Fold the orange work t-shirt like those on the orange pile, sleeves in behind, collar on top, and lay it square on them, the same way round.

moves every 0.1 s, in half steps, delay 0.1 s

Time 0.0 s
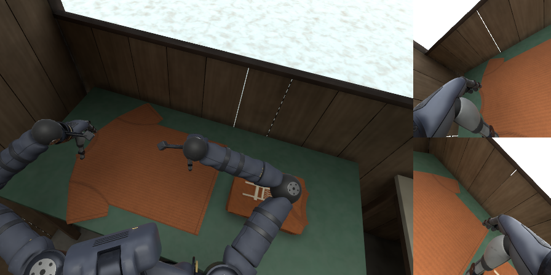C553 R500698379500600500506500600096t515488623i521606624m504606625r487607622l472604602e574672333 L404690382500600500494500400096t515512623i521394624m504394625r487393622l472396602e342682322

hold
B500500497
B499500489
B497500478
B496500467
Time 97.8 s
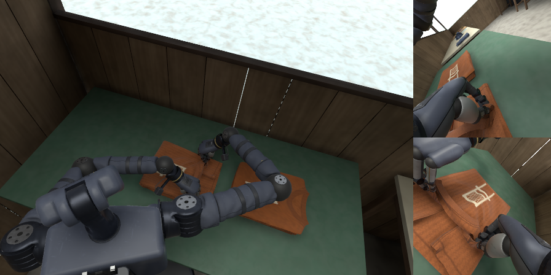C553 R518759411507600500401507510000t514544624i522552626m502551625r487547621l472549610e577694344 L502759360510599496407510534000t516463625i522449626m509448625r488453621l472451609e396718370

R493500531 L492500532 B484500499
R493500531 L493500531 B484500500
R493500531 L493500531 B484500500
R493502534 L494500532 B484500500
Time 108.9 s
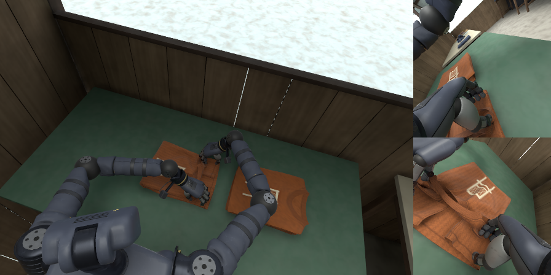C553 R525761409510599498402510518040t515520624i521574626m504575625r487575621l472576609e566707334 L507761358513599495407514535040t515481625i521426626m504426625r488425622l472423609e400715370

R506496497 L506498497
R506498497 L506498497
R507498499m500499499 L509498498499500499500
R509498498500502497500 L510498496t500499501
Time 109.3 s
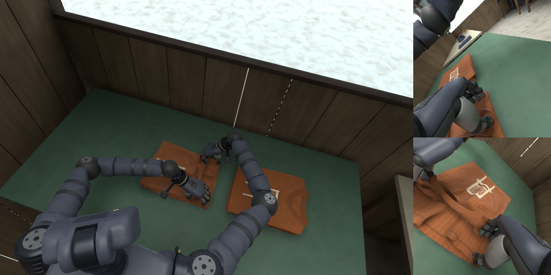C553 R526761409511599498402511518040t515520624i521574626m504575626r487575621l472576609e567706334 L509761358514599495407515534041t515482624i521426626m504426625r488425622l472423609e401715370

R510498496 L512498495500500497500t500498501
R512498495499502496500 L513498496500500497500
R513500493 L514498495499500496500t500498500
R516500494500502497500 L516498494
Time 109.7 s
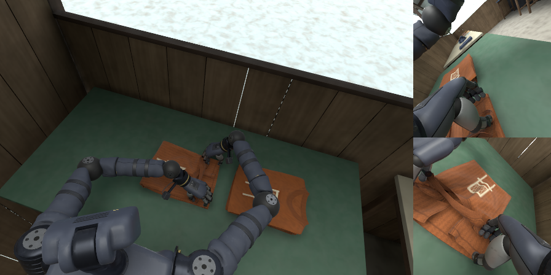C553 R528760408513599498403513520039t515520624i521574626m504574625r487575621l472576609e568706333 L511760357515599494407516534040t515481625i521426626m504426625r488425622l472423609e403716369

R519500494499502496500 L519500494499500496500
R520498492499502496500 L520500492
R520500492499502496500 L520500492499500496500
R520500492499502496500 L520500492
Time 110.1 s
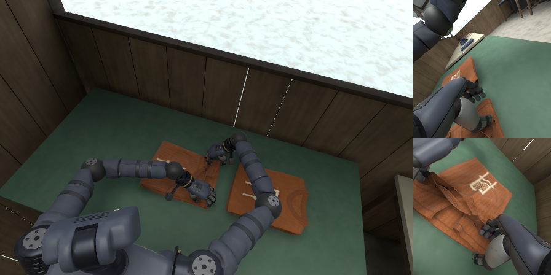C553 R532760407516599497404516521039t515520624i521574626m504574625r487575621l472576609e570705331 L515760355518598493408519534039t515480624i521426626m504426625r488425622l472423609e406717369

R520500492 L520500492499500496500
R520498492500502497500 L520498492
R520500492499502496500 L520498492499500496500
R519498494499502496500 L521498494
